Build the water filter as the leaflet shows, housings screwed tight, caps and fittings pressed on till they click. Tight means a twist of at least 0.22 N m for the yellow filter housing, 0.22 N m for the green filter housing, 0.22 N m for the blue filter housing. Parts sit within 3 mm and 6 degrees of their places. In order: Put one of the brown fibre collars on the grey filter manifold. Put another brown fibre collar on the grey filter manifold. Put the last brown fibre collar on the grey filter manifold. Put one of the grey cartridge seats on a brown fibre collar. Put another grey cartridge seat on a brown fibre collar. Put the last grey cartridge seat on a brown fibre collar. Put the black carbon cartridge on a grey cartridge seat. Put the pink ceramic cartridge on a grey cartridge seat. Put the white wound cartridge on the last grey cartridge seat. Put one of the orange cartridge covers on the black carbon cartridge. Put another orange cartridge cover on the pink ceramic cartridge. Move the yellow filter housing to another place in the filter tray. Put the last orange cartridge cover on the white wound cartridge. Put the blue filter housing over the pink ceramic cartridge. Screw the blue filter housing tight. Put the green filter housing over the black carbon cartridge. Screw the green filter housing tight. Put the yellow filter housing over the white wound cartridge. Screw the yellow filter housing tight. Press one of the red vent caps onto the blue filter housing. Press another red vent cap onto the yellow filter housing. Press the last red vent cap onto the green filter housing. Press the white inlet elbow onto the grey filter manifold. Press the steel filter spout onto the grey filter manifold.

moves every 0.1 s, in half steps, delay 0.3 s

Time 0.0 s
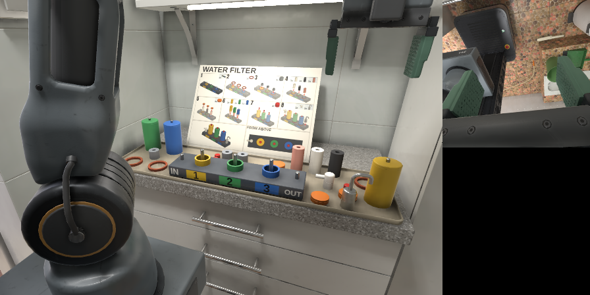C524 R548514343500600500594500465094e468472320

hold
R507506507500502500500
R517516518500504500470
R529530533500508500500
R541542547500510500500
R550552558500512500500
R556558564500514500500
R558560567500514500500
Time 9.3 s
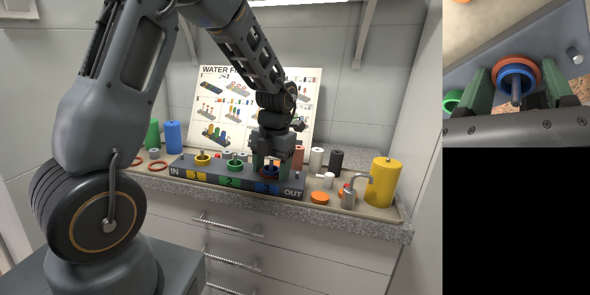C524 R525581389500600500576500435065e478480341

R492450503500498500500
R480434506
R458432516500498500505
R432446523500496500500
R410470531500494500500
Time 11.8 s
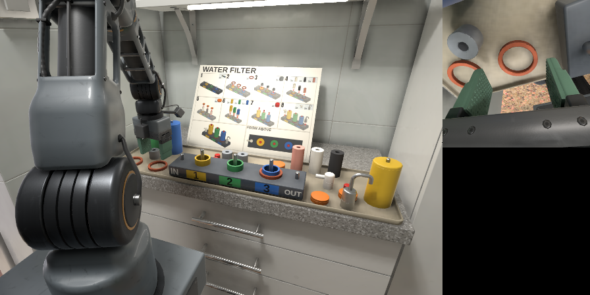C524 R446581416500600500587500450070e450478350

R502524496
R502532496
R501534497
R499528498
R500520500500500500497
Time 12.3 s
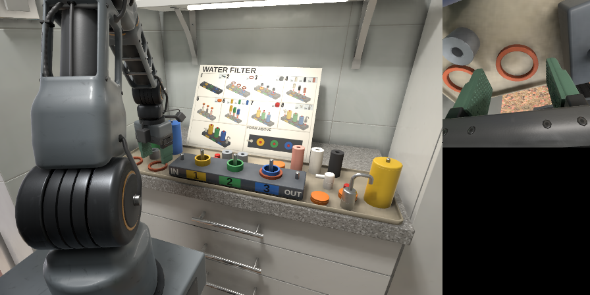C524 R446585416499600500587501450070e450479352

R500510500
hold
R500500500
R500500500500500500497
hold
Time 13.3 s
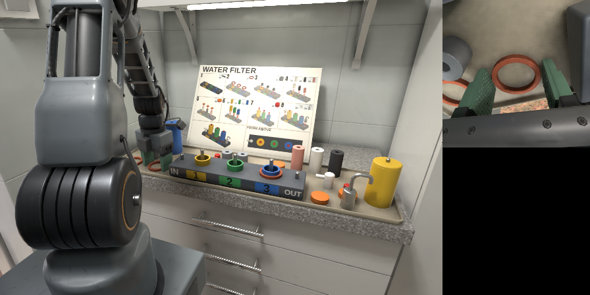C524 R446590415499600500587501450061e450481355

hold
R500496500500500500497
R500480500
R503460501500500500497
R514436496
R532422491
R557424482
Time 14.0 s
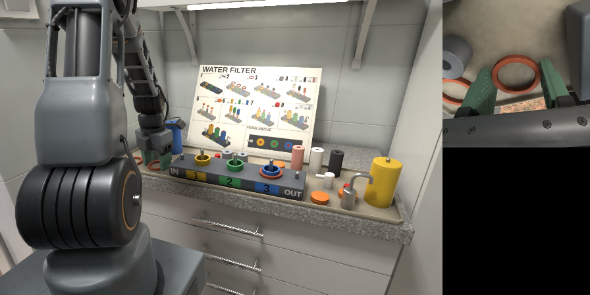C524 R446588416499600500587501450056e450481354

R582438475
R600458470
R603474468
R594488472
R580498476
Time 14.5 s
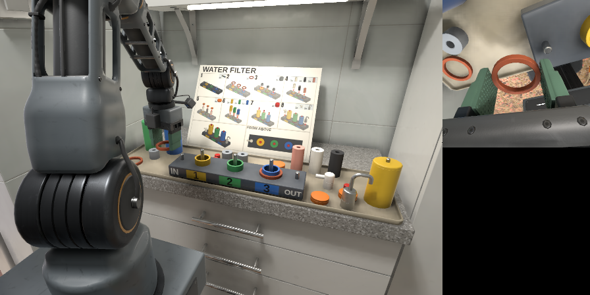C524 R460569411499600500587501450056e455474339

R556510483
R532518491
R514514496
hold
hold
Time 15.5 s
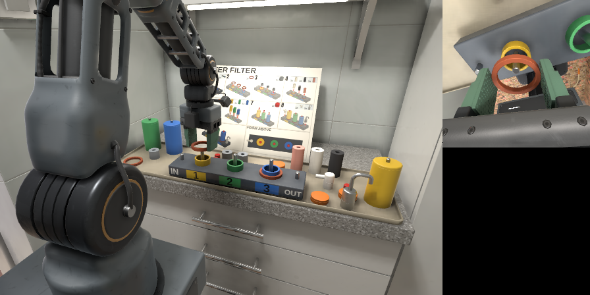C524 R481569405499600500587501450056e460474338

R499526498
R500518500
R500516500
R500516500
R500514500
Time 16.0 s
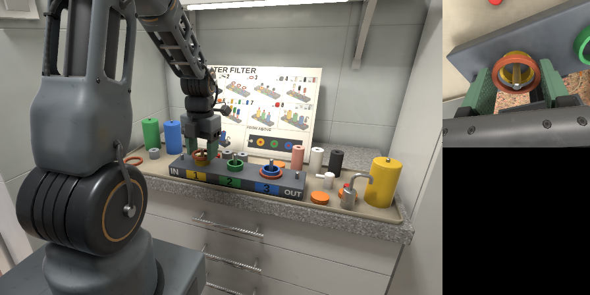C524 R481577405500600501586501449056e461475341

R500514500
R500512500
R500510500
hold
hold
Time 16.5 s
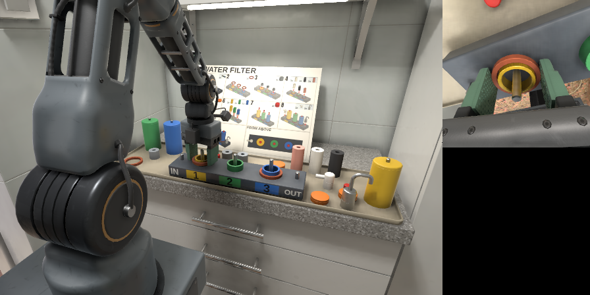C524 R481580405500600501586501449056e461476343

R500502500500500500509
hold
hold
hold
R502496499
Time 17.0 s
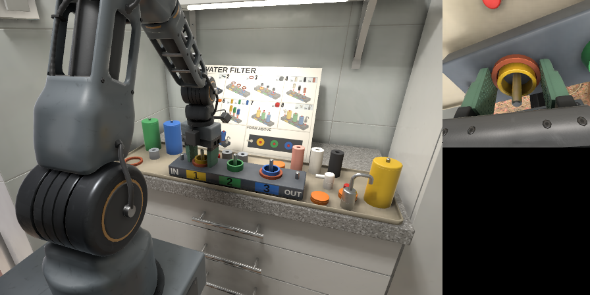C524 R481581405500600501586501449062e461476344

R500478500
R497456499500496500500
R484434505500480500500
R472426511500460500500
R453450519499438498500
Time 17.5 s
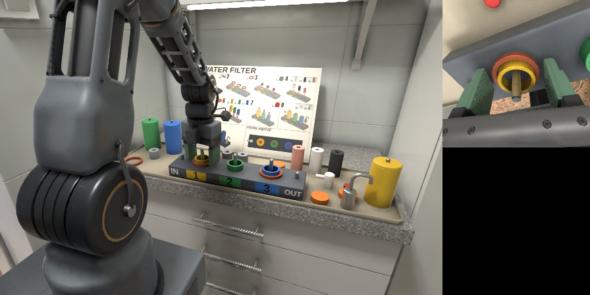C524 R481579405500600501586501449065e461476343

R438484522499420498500
R432510523498410501500
R433518525500408500500
R433522525500410500500
R431522526500410500500
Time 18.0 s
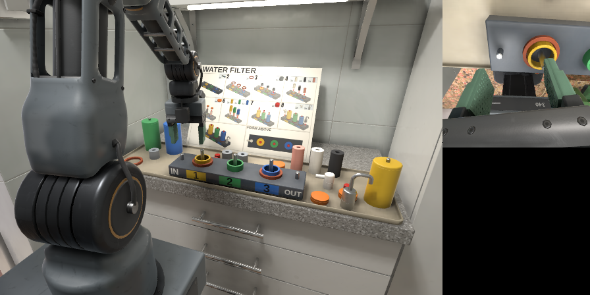C524 R470567409500600500600500498065e457474337

R431522526500410500500
R433522525500408500500
R432522523501410502500
R432522523501410502500
R433522525500410500500
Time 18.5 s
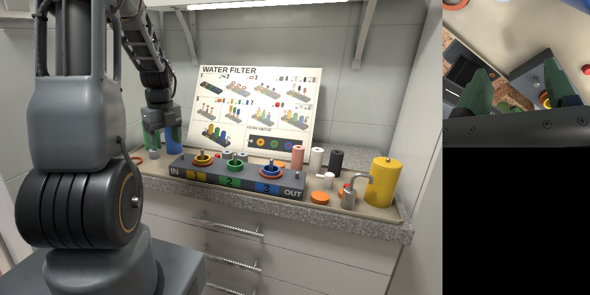C524 R452573416500600500569500572065e453476344

R433522525500410500500
R441524522500422500500
R452526517500436500500
R467528512500456500500
R481528508501472502500
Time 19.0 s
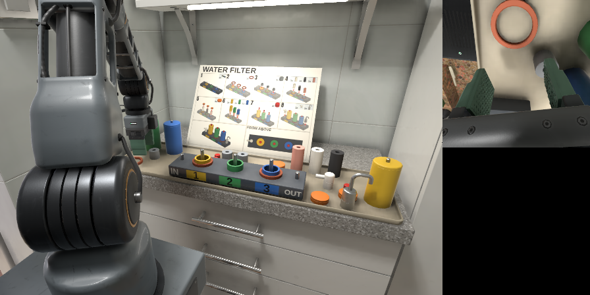C524 R434579422500600500495500600065e446480353

R492518503
R498506501
R500500500500500500500
hold
R500502500
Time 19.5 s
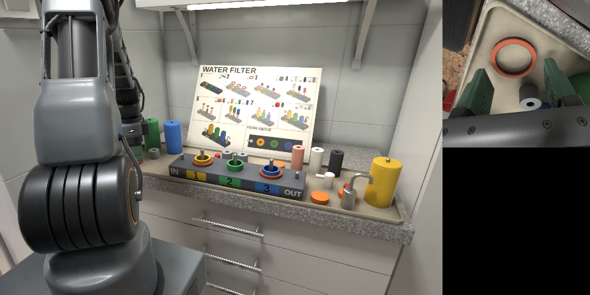C524 R428585424500600500467499594065e443484358

R501510497
R501520497
R502522499
R500518500500498500497
R500510500
R500504500500500500500
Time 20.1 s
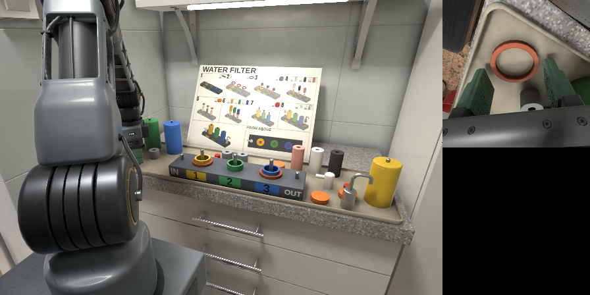C524 R428587424500600500466500594065e443485359

hold
R500500500500500500497
hold
R500500500500500500497
hold
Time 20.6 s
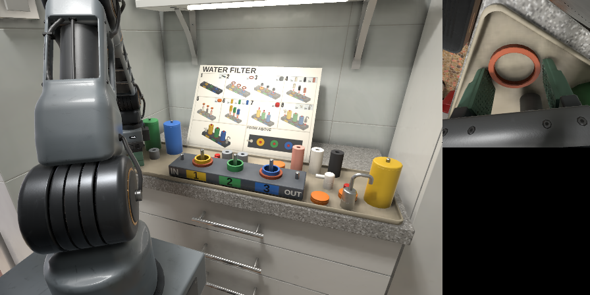C524 R428589424500600500466500594059e442486361

R500500500500500500497
hold
R500500500500500500497
hold
R502498499
R503482498
R509462496
R528444491
R549438484
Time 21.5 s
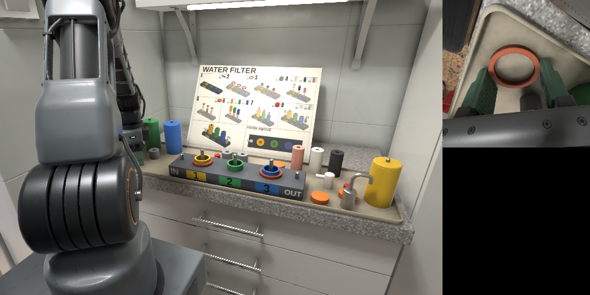C524 R428588424500600500466500594056e442485360

R572446474
R589460468
R600472466
R602476466
R602478466
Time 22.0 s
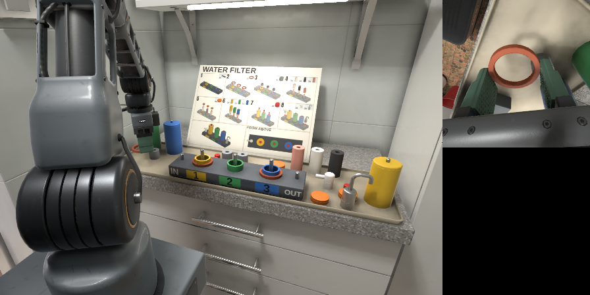C524 R440576420500600501466499594056e447479351

R604480465
R604480465
R604480465
R602478466
R602478466
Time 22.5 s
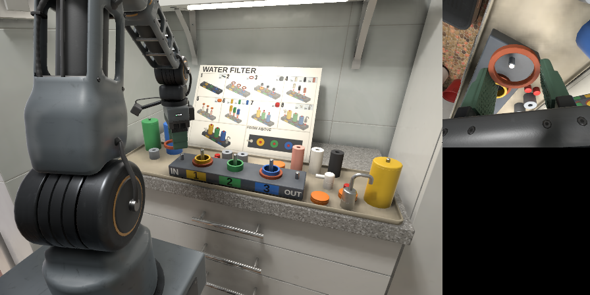C524 R469569410499600501466499594056e457474339

R604480465499500498500
R602484466
R588500471
R568518477
R542530487
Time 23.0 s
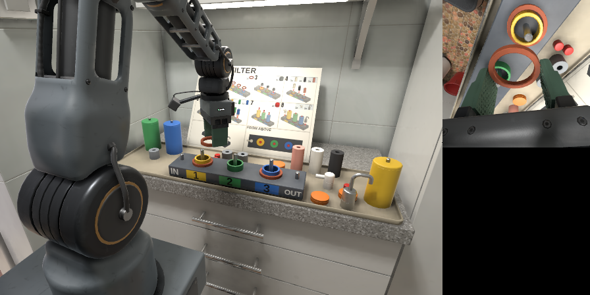C524 R495564401499600500466499594056e462474335

R521530496
R506520498
hold
hold
hold
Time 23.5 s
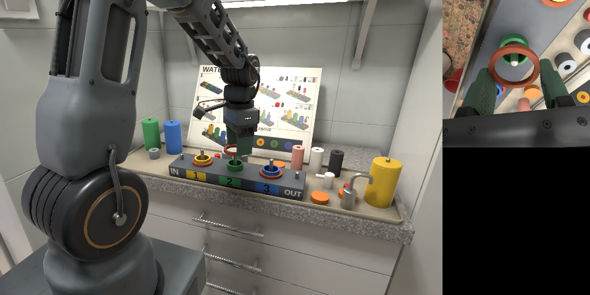C524 R506569398500600500466500594056e467475337

R500510500
R498522501
R498530501
R500532500
R499526498
R500518500
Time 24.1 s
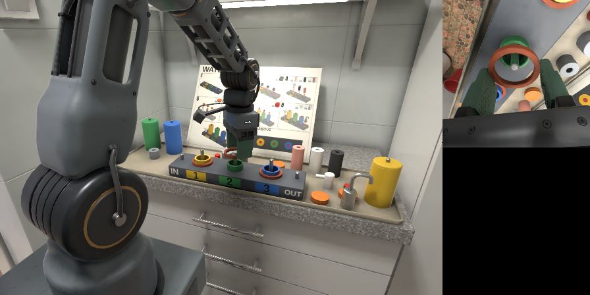C524 R505571398500600500466500594056e467475338

R500514500
R500516500
R500516500
R500514500
R500512500
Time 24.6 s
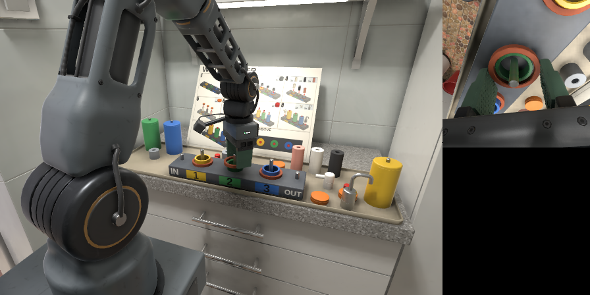C524 R505578398500600500466500594056e469477342

R500508500
R500504500
hold
hold
R500502500500502500509
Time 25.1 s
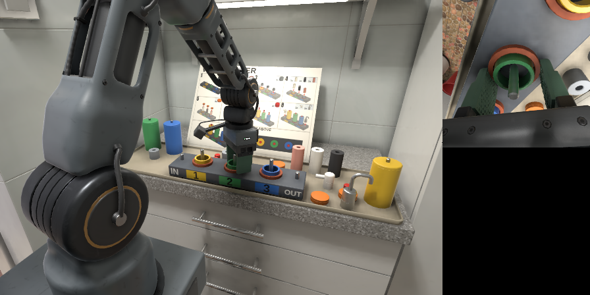C524 R505581398500600500466500594056e470478343

hold
hold
hold
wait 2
R500490500
R500472500
